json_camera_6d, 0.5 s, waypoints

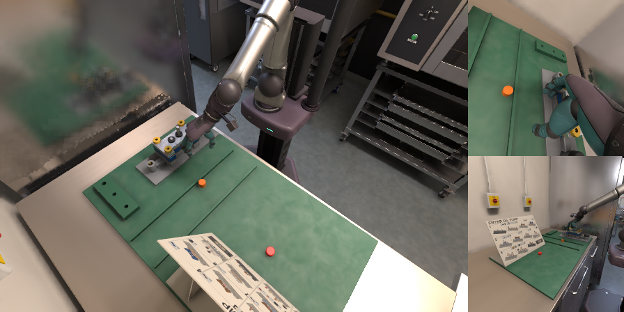R -119 -24 889, -1 60 80, -92 31 -24, 64, tips 15 7 125, 24 86 126, 6 86 126, -10 40 66, -21 40 59. Base. Camera 817, 2 -61 -79
{"arm": {"position": [-0.119, -0.024, 0.889], "rotation": [0.392, 0.742, -0.544, -0.920, 0.308, -0.243], "gripper": 0.064, "thumb": [0.015, 0.007, 0.125], "index": [0.024, 0.086, 0.126], "middle": [0.006, 0.086, 0.126], "ring": [-0.010, 0.040, 0.066], "little": [-0.021, 0.040, 0.059]}, "base": [0.000, 0.000, 0.000]}

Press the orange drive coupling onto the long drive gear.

{"arm": {"position": [-0.116, 0.076, 0.884], "rotation": [0.851, 0.428, -0.304, -0.525, 0.670, -0.525], "gripper": 0.064, "thumb": [0.015, 0.007, 0.125], "index": [0.024, 0.086, 0.126], "middle": [0.006, 0.087, 0.126], "ring": [-0.010, 0.040, 0.065], "little": [-0.021, 0.039, 0.059]}, "base": [0.000, 0.000, 0.000]}
